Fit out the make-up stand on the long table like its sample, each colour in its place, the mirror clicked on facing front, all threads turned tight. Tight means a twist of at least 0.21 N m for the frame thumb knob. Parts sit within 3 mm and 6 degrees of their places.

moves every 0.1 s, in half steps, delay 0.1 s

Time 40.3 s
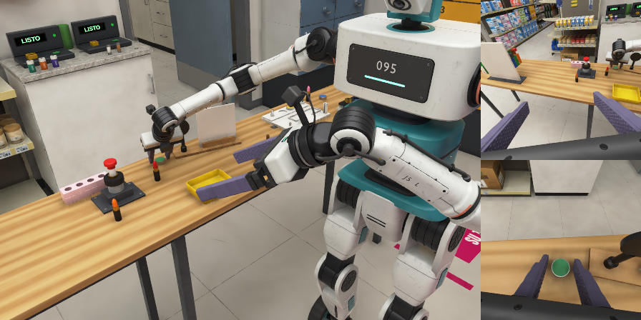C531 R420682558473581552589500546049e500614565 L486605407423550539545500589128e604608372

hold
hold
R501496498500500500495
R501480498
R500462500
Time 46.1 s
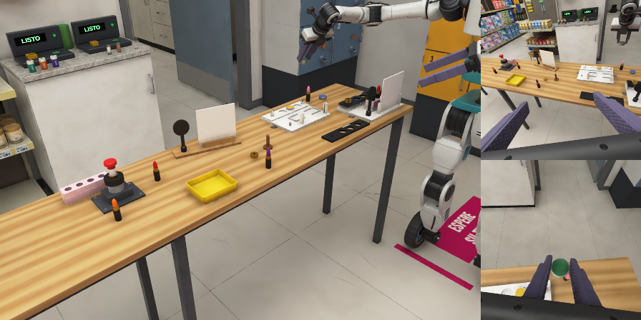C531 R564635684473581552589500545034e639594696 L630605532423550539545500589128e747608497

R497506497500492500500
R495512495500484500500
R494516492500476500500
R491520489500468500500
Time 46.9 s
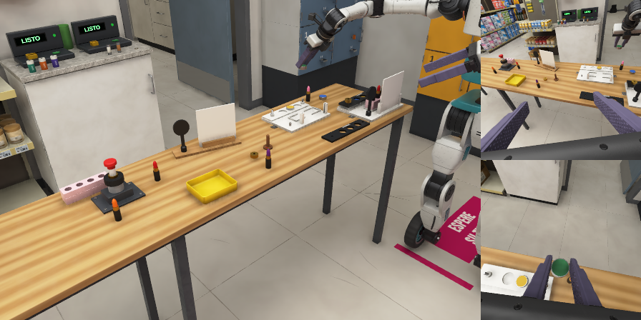C531 R562641680458580542570500571034e644585705 L630605532423550539545500589128e747608497

R492526483499462498500
R492524485499464498500
R492524485498464499500
R492524485500462500500
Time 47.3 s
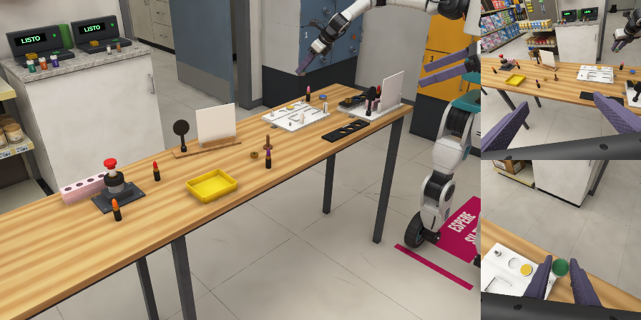C531 R560647677448581528547500588034e648574708 L630605532423550539545500589128e747608497

R492524483500462500500
R493524481500462500500
R492524483498462499500
R494524484498464499500
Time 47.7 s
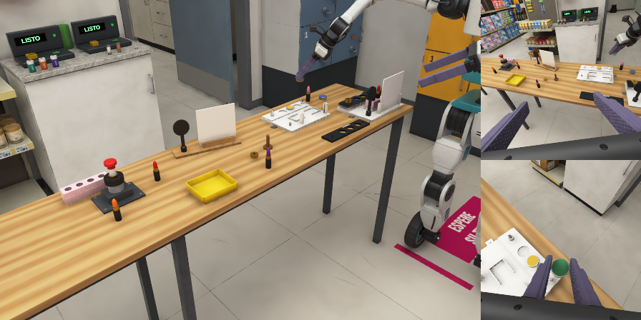C531 R558653673442581512519499598034e650568709 L630605532423550539545500589128e747608497

R494524484499464502500
R494524484499464502500
R497526482500462500500
R498526485501462498500
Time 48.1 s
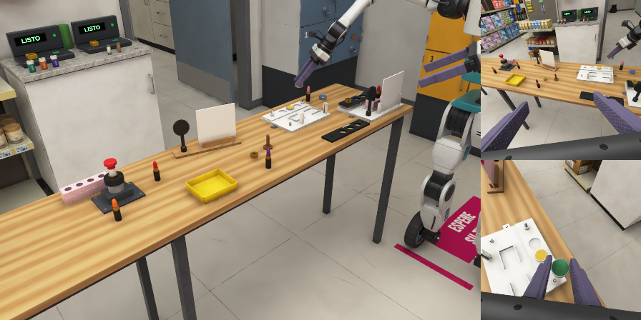C531 R557658669441581495491500600034e650566709 L630605532423550539545500589128e747608497

R496526484501462498500
R496524484500462500500
R497524482499464502500
R498526485500464500500
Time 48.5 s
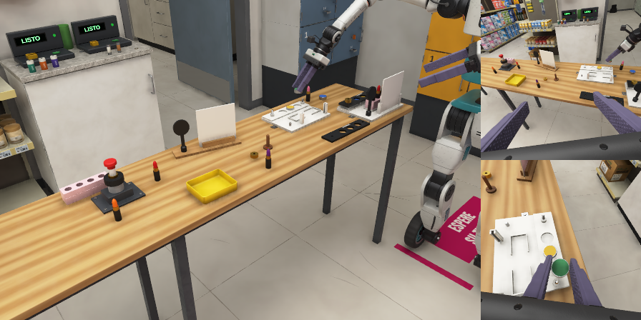C531 R556664666446581478463500593034e649568709 L630605532423550539545500589128e747608497

R498528485502464501500
R500530485502468501500
R501536490500478500500
R501536496
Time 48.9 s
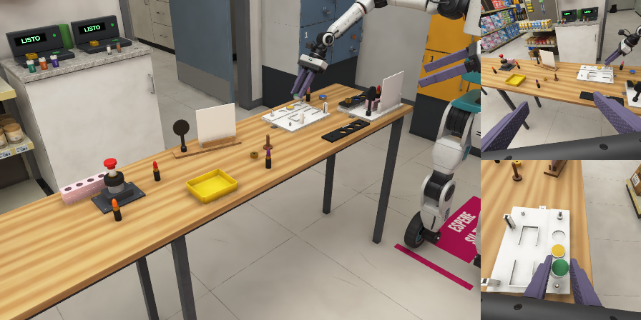C531 R555670663453581465441500580034e648577708 L630605532423550539545500589128e747608497

R501524498499496502500
hold
R499500502502500501500
hold
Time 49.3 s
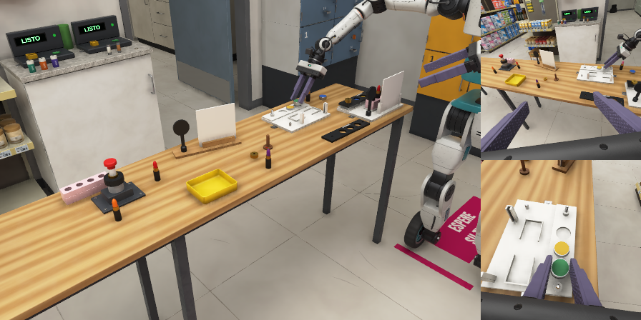C531 R555675662454580462436500577034e647581708 L630605532423550539545500589128e747608497

hold
R501504498
R501510496
R501514498
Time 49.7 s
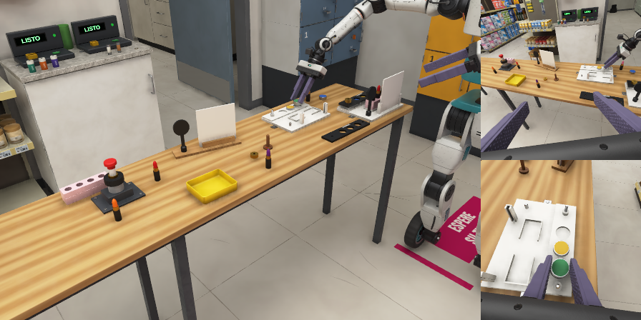C531 R555676662454581463437499577034e647581707 L630605532423550539545500589128e747608497

R500514500
R500514500
R500512500
R500508500
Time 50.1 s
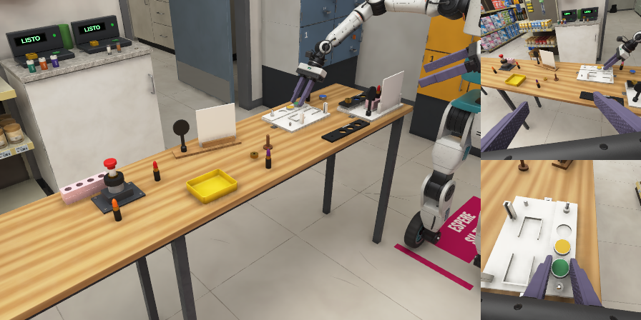C531 R555679662454581463437499577034e646583707 L630605532423550539545500589128e747608497

hold
hold
R500504500501500498518
hold
